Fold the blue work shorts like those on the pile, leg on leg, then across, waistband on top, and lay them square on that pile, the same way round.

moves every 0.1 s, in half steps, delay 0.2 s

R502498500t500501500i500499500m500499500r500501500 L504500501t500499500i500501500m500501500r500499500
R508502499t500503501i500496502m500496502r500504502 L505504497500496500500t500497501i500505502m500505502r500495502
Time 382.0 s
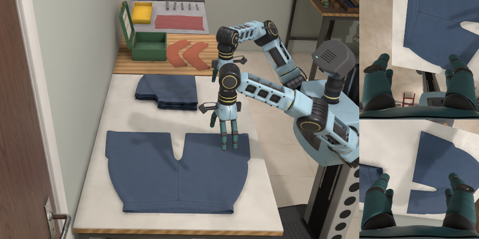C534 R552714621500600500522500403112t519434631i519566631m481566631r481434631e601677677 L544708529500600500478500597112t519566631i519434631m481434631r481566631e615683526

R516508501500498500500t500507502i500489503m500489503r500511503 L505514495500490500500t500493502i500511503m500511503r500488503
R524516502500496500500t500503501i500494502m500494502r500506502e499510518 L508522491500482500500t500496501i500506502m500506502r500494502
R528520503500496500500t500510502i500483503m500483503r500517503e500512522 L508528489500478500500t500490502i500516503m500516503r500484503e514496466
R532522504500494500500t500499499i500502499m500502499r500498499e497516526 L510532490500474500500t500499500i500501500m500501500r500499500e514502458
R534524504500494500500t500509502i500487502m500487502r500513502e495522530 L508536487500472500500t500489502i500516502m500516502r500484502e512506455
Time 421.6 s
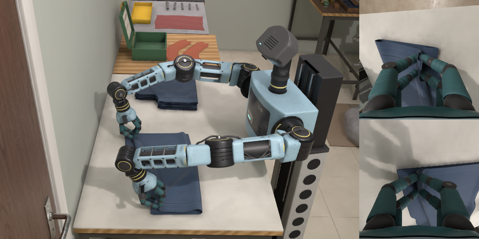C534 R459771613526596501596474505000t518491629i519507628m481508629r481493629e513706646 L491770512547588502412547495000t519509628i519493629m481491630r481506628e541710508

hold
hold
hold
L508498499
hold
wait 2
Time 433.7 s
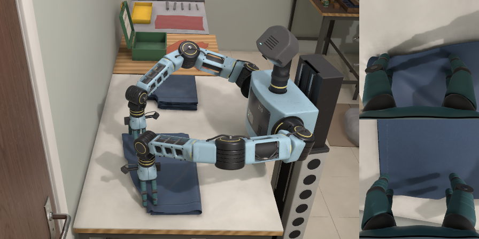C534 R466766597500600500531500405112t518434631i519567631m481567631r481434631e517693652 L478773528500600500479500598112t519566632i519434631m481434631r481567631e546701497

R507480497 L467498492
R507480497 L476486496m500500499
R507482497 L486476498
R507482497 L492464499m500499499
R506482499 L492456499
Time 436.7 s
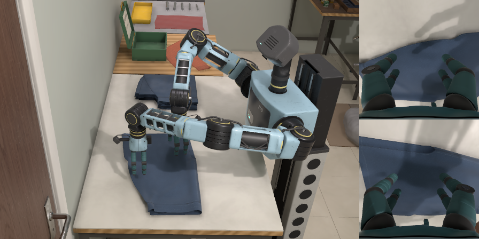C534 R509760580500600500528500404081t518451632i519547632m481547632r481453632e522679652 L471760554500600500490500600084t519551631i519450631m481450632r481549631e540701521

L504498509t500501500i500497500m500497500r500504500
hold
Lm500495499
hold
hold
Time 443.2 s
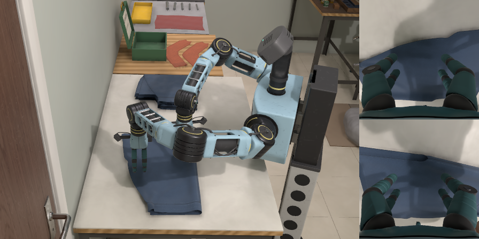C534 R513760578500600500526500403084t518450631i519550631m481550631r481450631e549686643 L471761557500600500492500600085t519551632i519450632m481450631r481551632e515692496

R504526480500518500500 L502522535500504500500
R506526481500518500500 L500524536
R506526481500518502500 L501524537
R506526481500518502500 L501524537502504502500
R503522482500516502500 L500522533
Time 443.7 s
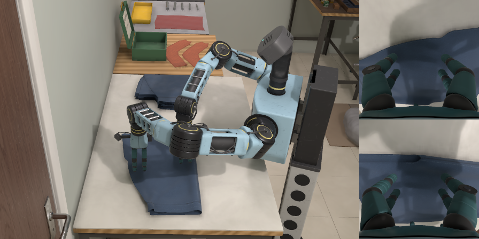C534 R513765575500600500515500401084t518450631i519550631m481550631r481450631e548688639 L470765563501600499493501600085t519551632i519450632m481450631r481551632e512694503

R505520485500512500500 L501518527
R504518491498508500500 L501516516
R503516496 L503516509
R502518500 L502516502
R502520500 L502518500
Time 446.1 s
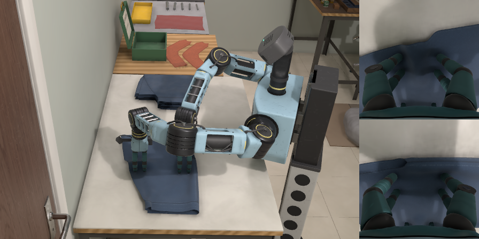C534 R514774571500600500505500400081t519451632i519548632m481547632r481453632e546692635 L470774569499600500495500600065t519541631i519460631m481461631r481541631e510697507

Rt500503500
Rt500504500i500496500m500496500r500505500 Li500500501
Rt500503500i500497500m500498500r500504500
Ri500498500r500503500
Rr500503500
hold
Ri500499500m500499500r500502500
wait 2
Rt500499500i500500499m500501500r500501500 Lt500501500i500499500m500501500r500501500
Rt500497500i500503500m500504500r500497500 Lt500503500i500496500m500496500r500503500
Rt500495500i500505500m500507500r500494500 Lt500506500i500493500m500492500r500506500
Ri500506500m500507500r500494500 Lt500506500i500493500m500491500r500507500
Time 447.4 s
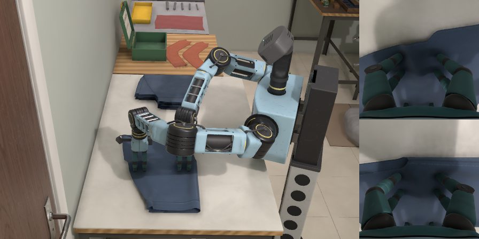C534 R514774571500600500505500400071t519456631i519543631m481542631r481458631e546692635 L470774569499600500495500600068t519543631i519458631m481460631r481542631e510697507

Rt500496500i500505500m500507500r500494500 Lt500505500i500493500m500491500r500507500
Ri500504500r500495500 Lt500504500m500493500
Ri500503500m500504500 Li500496500r500504500
Rt499500500i500499500m500501500r500500499 Lt500500499i500500499m500499500r500500499
Rt500506500i500490500m500491500r500510500 Lt500494500i500510500m500510500r500490500
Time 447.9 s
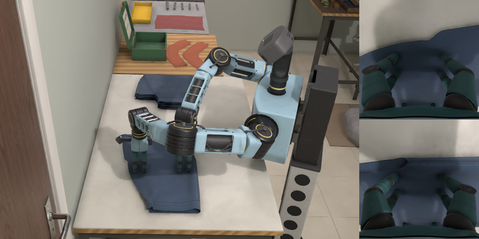C534 R514774571500600500505500400081t519452631i519549631m481549631r481452631e546692635 L470774569499600500495500600083t519549631i519451631m481451631r481549631e510697507

R502504500t500516499i500474498m500474498r500526498 Lt500482499i500527498m500528498r500473498
Rt500527497i500460493m500459493r500540493 Lt500473497i500540493m500541493r500460493
Rm500467493r500533493 Lt500478497i500532493m500533493r500468493
Rt500510498i500484496m500484496r500516496 Lt500491498i500514496m500514496r500485496
Rt500493501i500510502m500510502r500490502 Lt500508502i500489503m500489503r500510503
Rt500482502i500527505m500525504r500475504 Lt500518503i500473506m500473505r500526505
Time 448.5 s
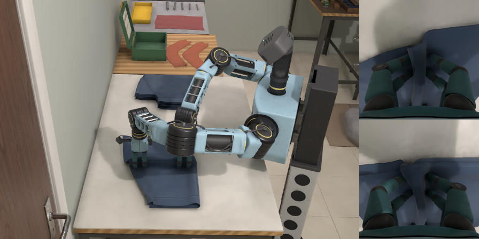C534 R513774571500600500505500400020t519477629i519513626m481514627r481486627e546692635 L470774569500600500495500600019t519523628i519487626m481487626r481514626e510697507

Rt500482502i500529504m500527504r500473504 Lt500519502i500472504m500472504r500528504
Rt500484501i500526502m500525502r500475502 L502502500t500516500i500477501m500474501r500525501
Rt500490500i500519500m500519500r500481500 Lt500511500i500484500m500481500r500519500
Rt500494500i500514499m500513499r500486499 Li500489499m500486499r500514499
Rt500498500i500506499m500506499r500495500 Lt500501501i500497500m500495500r500505500
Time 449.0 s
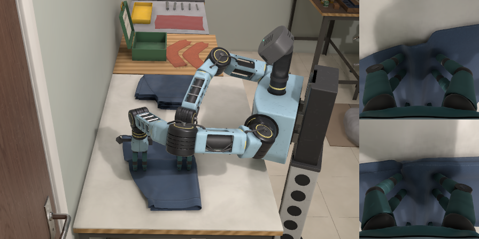C534 R514774571500600500505500400070t519456631i519542631m481542631r481459631e546692635 L470774569499600500495500600070t519544631i519458631m481458631r481542631e510697507

Rt500504500i500497500m500497500r500503500 Lt500491500i500513500m500512500r500488500
Rt500505500i500494500m500495500r500505500 Lt500477498i500535496m500535496r500465496
Rt500505500i500494500m500494500r500506500 Lt500465493i500550485m500551486r500449485
Rt500505500i500494500m500494500 Lt500466490i500546481m500547481r500453481
Ri500495501r500504501 Lt500477493i500527488m500528488r500472488
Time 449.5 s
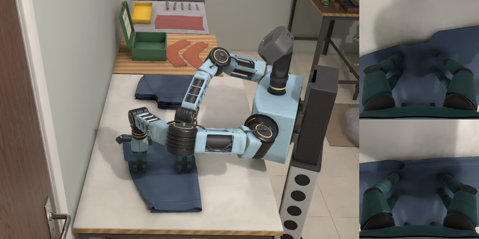C534 R514774571500600500505500400075t519455631i519546631m481547631r481455631e546692635 L470774569500600500495500600045t519533630i519472630m481470630r481529630e510697507

Rt500515499i500477499m500478499r500522498 Lt500491499i500507500m500513497r500487497
Rt500525496i500463493m500464493r500536492 Lt500497502i500500504m500505501r500495502
Rt500522496r500532492 Lt500499502i500498503m500503501r500498502
Rt500516497i500479494m500481495r500519495 Lt500502502i500495503m500499501r500502502
Rt500508500i500494500m500495500r500505500 Lt500512503i500484504m500488503r500513503
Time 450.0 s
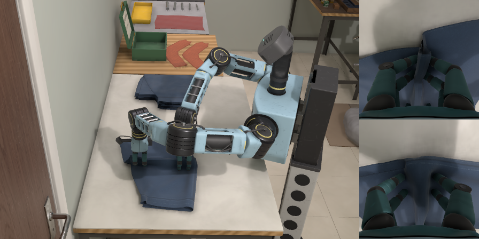C534 R514774571500600500505500400030t519475629i519521629m481521628r481481628e546692635 L470774569500600500495500600007t519515628i519492627m481488628r481511627e510697507

Rt500504501i500500502m500500502r500500502 Lt500520502i500475504m500477503r500524503
Rt500502501i500502502m500502502r500498502 Lt500521501i500475502m500476502r500525502
Rt500501501i500502502m500503502r500497503 Lt500517500i500478500m500478500r500523500
Ri500502501r500497502 Lt500512499i500484499m500483499r500517499
Rt500500501i500502501m500503501r500497502 Li500488499m500487499r500513499
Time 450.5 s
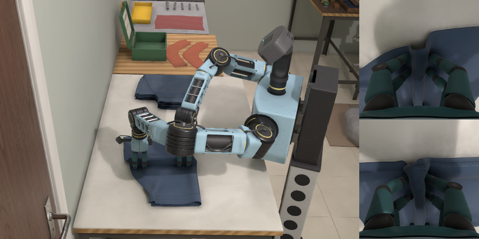C534 R514774571500600500505500400018t519482629i519515629m481515628r481487628e546692635 L470774569499600500495500600051t519535631i519468631m481469631r481531631e510697507

Ri500502501m500502501 Lt500502500i500497500m500496500r500505500
Rt500498501i500504502m500504502r500495502 Lt500492500i500512500m500512500r500488500
Rt500491501i500511502m500510502r500488502 Lt500477498i500534495m500533495r500467495
Rt500485501i500517501m500516501r500481502 Lt500467492i500548484m500548483r500452483
Rt500485500i500517500m500516500r500481501 Lt500469491i500542482m500542482r500458482
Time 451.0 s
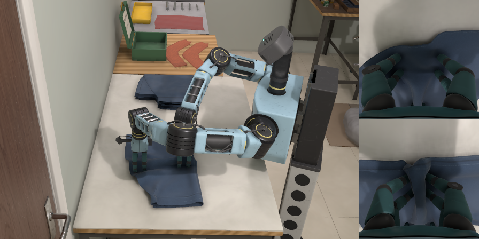C534 R514774571500600500505500400022t519480630i519518630m481519630r481484630e546692635 L470774569500600500495500600061t519539630i519462631m481464630r481536630e510697507

Rt500488500i500515500m500515500r500483500 Lt500481495i500522491m500522491r500477491
Rt500492500i500511500m500511500r500486500 Lt500493501i500505501m500512498r500488498
Rt500495500i500508500m500509500r500488500 Lt500498502i500499503m500506500r500495501
Rt500499500i500502500m500502500r500495500 Lt500499501i500499502m500505500r500496500
Rt500507499i500489499m500490499r500511499 Lt500502501i500496502m500501500r500500501
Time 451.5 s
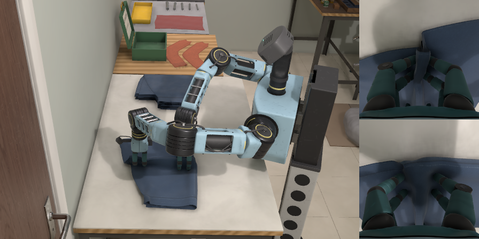C534 R514774571500600500505500400059t518462631i519537631m481536631r481464630e546692635 L470774569500600500495500600006t519514628i519492626m481489627r481511627e510697507

Rt500520497i500470494m500470494r500531494 Lt500510502i500488503m500491502r500510502
Rt500530492i500456484m500456484r500545483 Lt500517503i500479504m500482503r500519503
Rt500528491i500461483m500462483r500539483 L502502500t500517502i500480503m500480502r500520502
Rt500516495i500480492m500480492r500520492 Lt500514501i500483502m500481502r500519502
Rt500505501i500495501m500490498r500509499 Lt500510500i500488501m500485501r500515501
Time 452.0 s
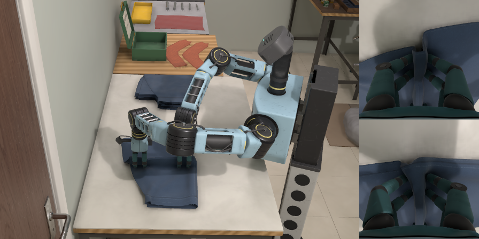C534 R514774571500600500505500400005t518485626i519507623m481511625r481490625e546692635 L470774569499600500495500600038t519528631i519474631m481476630r481525630e510697507

Rt500501502i500500503m500495501r500504501 Li500491500m500489500r500511500
Rt500500502i500501503m500497501r500503501 Lt500501500i500498500m500496500r500504500
Rt500499501i500504502m500500501r500500501 Lt500493499i500511498m500511498r500490498
Rt500492502i500511503m500508502r500491502 Lt500480496i500531492m500531492r500470492
Rt500486502i500518503m500516502r500483503 Lt500469490i500545481m500545481r500456481
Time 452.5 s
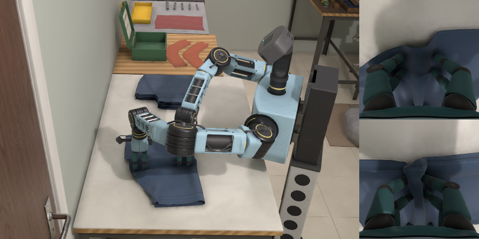C534 R514774571500600500505500400010t518484629i519510628m481512629r481489628e546692635 L470774569499600500495500600054t518536631i519466631m481466631r481534631e510697507

Rt500486502i500518503m500517502r500482503 Lt500471490i500539481m500539481r500461481
Rt500488501i500516502m500516502r500483502 Lt500484496i500519492m500520492r500480492
Rt500492501i500513501m500513501r500486501 Lt500493500i500507500m500512497r500487497
Ri500510500m500510500r500488500 Lt500498501i500501502m500506500r500493500
Rt500499500i500503500m500504500r500495500 Lt500499501i500500502m500504500r500495500
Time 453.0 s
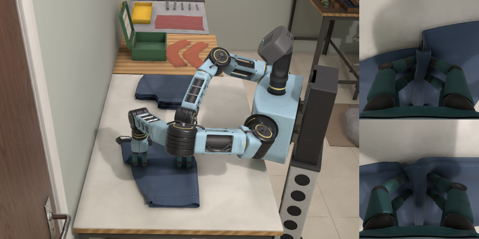C534 R514774571500600500505500400043t518469631i519529631m481528631r481473631e546692635 L470774569500600500495500600005t519514627i519493625m481490626r481511626e510697507

R502506502t500506499i500491499m500491499r500509499 Lt500501501i500498501m500502500r500498500
Rt500518496i500471493m500472493r500528493 Lt500507502i500490503m500494502r500506502
Rt500529490i500457482m500458482r500542482 Lt500512502i500483503m500486502r500514502
Rt500528489i500461480m500461480r500539480 Lt500512502i500483503m500484502r500515502
Rt500515495i500480491m500479491r500521491 Lt500510501i500485502m500485502r500515502
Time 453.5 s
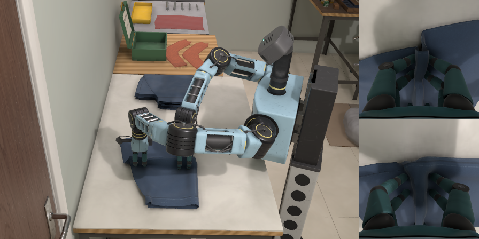C534 R514774571500600500505500400011t518483627i519510626m481511626r481490626e546692635 L470774569500600500495500600020t519520630i519484629m481484629r481516629e510697507

Rt500507500i500492499m500487497r500512497 Lt500508501i500488502m500488502r500512502
Rt500502501i500498501m500493499r500506499 Li500491501m500490501r500510501
Rt500501501i500499501m500496500r500504500 Lt500501501i500498501m500496501r500503501
Rt500500501i500501501m500498500r500502500 Lt500493499i500510498m500510498r500490498
Rt500495502i500508503m500505502r500494502 Lt500481495i500529491m500528491r500472491
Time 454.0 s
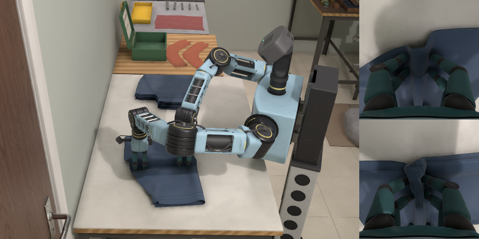C534 R514774571500600500505500400007t518486628i519509627m481511628r481489628e546692635 L470774569499600500495500600046t518531631i519469631m481470631r481530631e510697507

Rt500490502i500515503m500512502r500487503 Lt500472489i500542480m500542480r500459480
Rt500490502i500515503m500514503r500486503 Lt500476490i500534482m500534483r500466483
Rt501491501i500514502m500514502r500487502 Lt500489497i500515494m500519492r500482493
Rt501493501i500511502m500511502r500488502 Lt500495500i500506499m500511497r500490497
Rt501495501i500509501m500509501r500490501 Lt500498501i500501501m500506499r500495499
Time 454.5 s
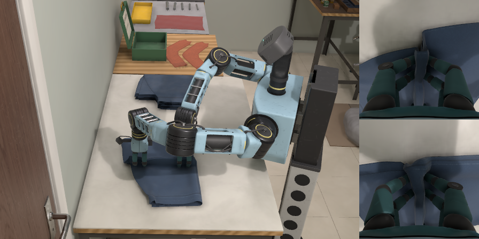C534 R514774571500600500505500400027t518477631i519521630m481521630r481480630e546692635 L470774569500600500495500600004t518513626i519493625m481489626r481510626e510697507

Rt500499501i500503501m500503501r500496501 Lt500499501i500501501m500505499r500496500
Rt500505499i500492499m500492499r500508499 Lt500500501i500499502m500503500r500498501
Rt500516495i500476492m500476492r500523492 Lt500504502i500494503m500496502r500504502
Rt500524491i500464484m500464484r500535484 Lt500508502i500489503m500490502r500510502
Rt500521492i500470486r500529486 Lt500509502i500488502m500489502r500511502
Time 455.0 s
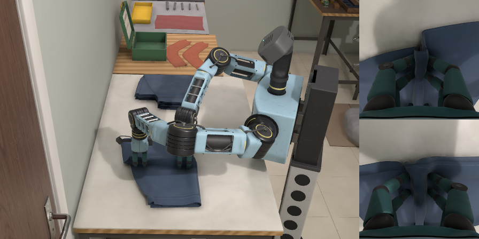C534 R514774571500600500505500400032t519475631i519524631m481523631r481478630e546692635 L470774569499600500495500600009t518514629i519489628m481488629r481512629e510697507

Rt500509498i500488496m500485495r500514495 Lt500508501i500489502m500489502r500511502
Rt500504500i500495499m500491498r500508498 Lt500506501i500491501m500491501r500509502
Rt500502501i500498501m500495500r500505500 Lt500505501i500493501m500493501r500507501
Rt500501501i500499501m500497500r500503500 Lt500501501i500498501m500498501r500502501
Rt500500501i500500501m500498500r500502501 Lt500495498i500509498m500508498r500492498
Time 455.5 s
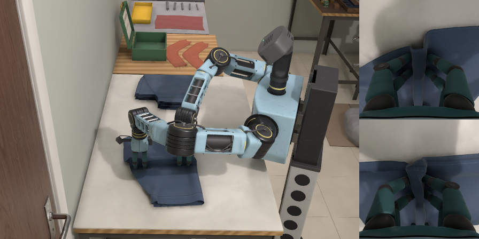C534 R514774571500600500505500400007t519486629i519510627m481511628r481489628e546692635 L470774569499600500495500600033t518524631i519475631m481476631r481523631e510697507

Rt500497501i500505502m500503501r500497501 Lt500484495i500524492m500523492r500477492
Rt500494501i500509502m500508502r500492502 L502506500t500476490i500535483m500534483r500466483
Rt500494501i500510502m500509502r500491502 Lt500481492i500528486m500527486r500473486
Rt500495501i500509502m500509502r500491502 Lt500490497i500514494m500517493r500484493
Rt500499502i500504502m500504502r500495502 Lt500495499i500507498m500510497r500490497
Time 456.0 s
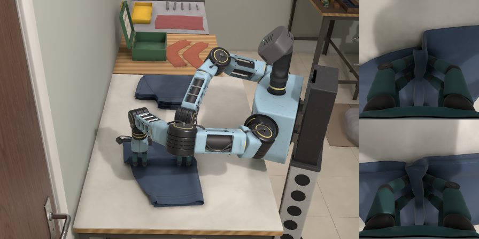C534 R514774571500600500505500400018t519482630i519516630m481516630r481485630e546692635 L470774569500600500495500600005t518512627i519492626m481489627r481510627e510697507

Rt500502500i500496500m500496500r500504500 Lt500496500i500506499m500509498r500492498
R502506500t500509497i500485495m500485495r500514495 Lt500497500i500505499m500507498r500493498
Rt500514494i500478491m500478491r500521491 Lt500498500i500503500m500505499r500495499
Rt500510497i500485494m500484494r500515494 Lt500499501i500501501m500503500r500498500
Rt500506499i500492498m500490497r500510497 Li500501500m500502500
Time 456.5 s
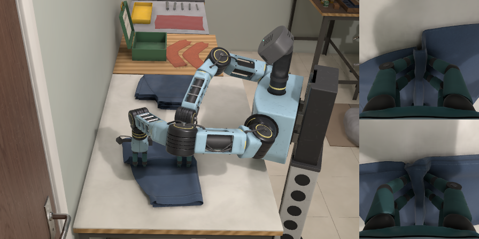C534 R514774571500600500505500400007t519486629i519510628m481511629r481489628e546692635 L470774569499600500495500600007t518513629i519490628m481488629r481511629e510697507

Rt500509497i500488495m500486494r500515494 Lt500496499i500506498m500508498r500492498
Ri500486494m500484493r500516493 Lt500494498i500510496m500511496r500489496
Rt500517492i500476486m500474485r500526485 Lt500488495i500518491m500519491r500481491
Rt500519491i500474484m500472483r500528483 Lt500484493i500522488m500524487r500477488
Rt500525486i500466475m500464474r500536474 Lt500476487i500533477m500535476r500466476
Rt500525485i500465473m500462472r500537472 Lt500474484i500536473m500538471r500463472
Rt500525485m500462471r500537472 Lt500474484i500536472m500538471r500462471
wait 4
R502496502 L500496500
R502488500 L500486498
R502476500 L500474498
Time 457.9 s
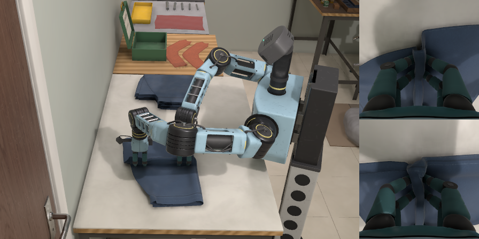C534 R514774571500600500505500400003t519488629i519508628m481510629r481490629e546692635 L470774569499600500495500600004t518511629i519491628m481490629r481509629e510697507

R502466500 L502466498
R504458501 L504458499
R504454499 L504454499
R504452499 L502450500
R502450498 L502450500e506478501
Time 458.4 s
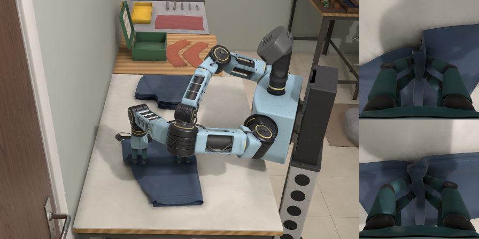C534 R514768571500600500505500400003t519489629i519508628m481510629r481491629e547689636 L470768568500600500495500600003t518511629i519492628m481490629r481509629e511694505

R502450498 L502448498
R502448498 L502448498
R504450499 L502450498
R502452498r500537472 L502452498
R502454498 L502454498
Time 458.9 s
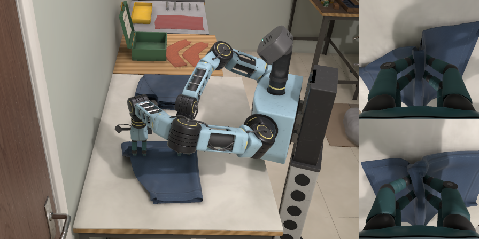C534 R514757570500600500505500400003t519489629i519508628m481510629r481491629e549684636 L470757568500600500495500600003t518511629i519492628m481490629r481509629e512690505

R502458498i500465473 L502456498
R504464499 L502462498
R504470501 L502468500
R504480501 L502480500
hold
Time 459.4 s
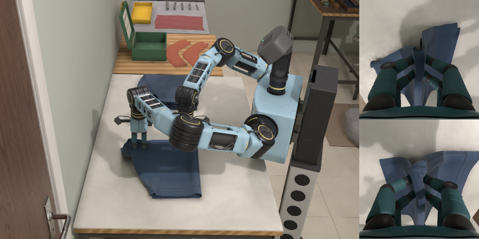C534 R514749570500600500505500400003t519489629i519508628m481510629r481491629e550681636 L470749567500600500495500600003t518511629i519492628m481490629r481509629e514688504

hold
R502498500
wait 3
R504498503
L502498502
R505498505
hold
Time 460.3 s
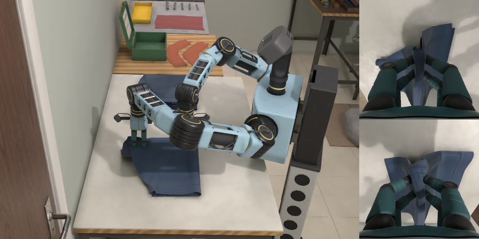C534 R514747570500600500505500400003t519489629i519508628m481510629r481491629e551681636 L470747568500600500495500600003t518511629i519492628m481490629r481509629e514687504

L504498503
hold
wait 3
Re496508499
Re489522504
Re484532507
